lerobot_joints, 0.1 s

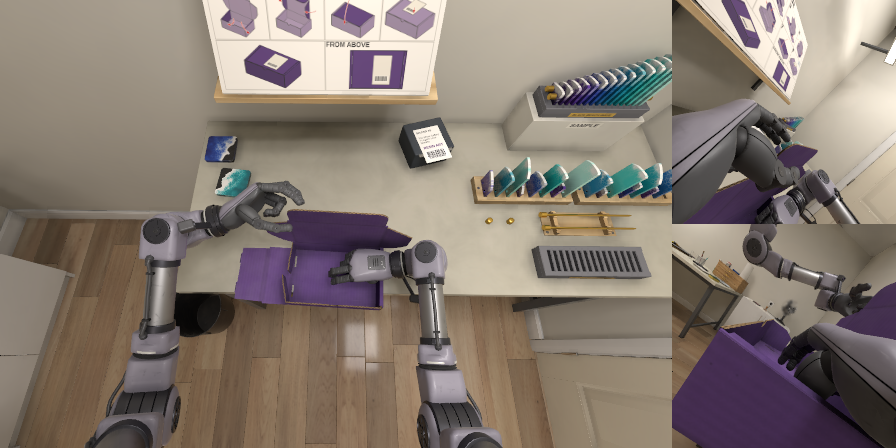R joints 1 -5 93 64 -93 -88, 369 -23 874, -2 52 -85, -3 85 53, 37, tips 12 24 120, 23 76 126, 5 76 125, -11 40 66, -27 38 59. L joints 5 16 105 102 -70 11, 452 87 1107, -34 -94 -6, -92 35 -16, 41, tips 15 -21 124, 23 -74 126, 5 -80 125, -11 -40 67, -27 -37 60. Torso joints 574. Base. Head 0 69. Camera 216 0 1661, 36 0 -93, 0 -100 0
{"right_j1.pos": 0.9, "right_j2.pos": -5.2, "right_j3.pos": 92.6, "right_j4.pos": 63.6, "right_j5.pos": -93.3, "right_j6.pos": -87.6, "right_grip.pos": 39, "right_thumb_x.pos": 12.4, "right_thumb_y.pos": 24.2, "right_thumb_z.pos": 119.7, "right_index_x.pos": 23.1, "right_index_y.pos": 76.4, "right_index_z.pos": 125.7, "right_middle_x.pos": 5.0, "right_middle_y.pos": 76.4, "right_middle_z.pos": 125.5, "right_ring_x.pos": -11.3, "right_ring_y.pos": 40.0, "right_ring_z.pos": 66.2, "right_little_x.pos": -27.1, "right_little_y.pos": 38.1, "right_little_z.pos": 59.3, "left_j1.pos": 5.5, "left_j2.pos": 15.8, "left_j3.pos": 104.9, "left_j4.pos": 102.0, "left_j5.pos": -69.6, "left_j6.pos": 10.7, "left_grip.pos": 43, "left_thumb_x.pos": 14.8, "left_thumb_y.pos": -20.8, "left_thumb_z.pos": 124.1, "left_index_x.pos": 22.9, "left_index_y.pos": -73.7, "left_index_z.pos": 125.6, "left_middle_x.pos": 5.0, "left_middle_y.pos": -80.1, "left_middle_z.pos": 125.3, "left_ring_x.pos": -11.3, "left_ring_y.pos": -40.1, "left_ring_z.pos": 66.6, "left_little_x.pos": -27.0, "left_little_y.pos": -37.4, "left_little_z.pos": 60.1, "t1.pos": 574.1, "forward.pos": 0.0, "left.pos": 0.0, "turn_left.pos": 0.0, "pan.pos": 0.0, "tilt.pos": 68.8}

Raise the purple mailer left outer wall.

{"right_j1.pos": 0.6, "right_j2.pos": -5.2, "right_j3.pos": 91.5, "right_j4.pos": 63.8, "right_j5.pos": -92.7, "right_j6.pos": -88.6, "right_grip.pos": 58, "right_thumb_x.pos": 12.5, "right_thumb_y.pos": 6.2, "right_thumb_z.pos": 121.7, "right_index_x.pos": 23.3, "right_index_y.pos": 76.6, "right_index_z.pos": 125.7, "right_middle_x.pos": 5.0, "right_middle_y.pos": 76.5, "right_middle_z.pos": 125.9, "right_ring_x.pos": -11.3, "right_ring_y.pos": 40.0, "right_ring_z.pos": 66.3, "right_little_x.pos": -27.2, "right_little_y.pos": 38.0, "right_little_z.pos": 59.3, "left_j1.pos": 5.0, "left_j2.pos": 15.5, "left_j3.pos": 105.5, "left_j4.pos": 101.4, "left_j5.pos": -69.3, "left_j6.pos": 11.0, "left_grip.pos": 32, "left_thumb_x.pos": 15.8, "left_thumb_y.pos": -31.8, "left_thumb_z.pos": 122.1, "left_index_x.pos": 21.9, "left_index_y.pos": -66.7, "left_index_z.pos": 124.7, "left_middle_x.pos": 5.0, "left_middle_y.pos": -75.0, "left_middle_z.pos": 124.3, "left_ring_x.pos": -11.3, "left_ring_y.pos": -40.1, "left_ring_z.pos": 64.6, "left_little_x.pos": -27.0, "left_little_y.pos": -37.4, "left_little_z.pos": 58.0, "t1.pos": 573.5, "forward.pos": -0.2, "left.pos": 0.0, "turn_left.pos": 0.0, "pan.pos": 0.0, "tilt.pos": 68.8}
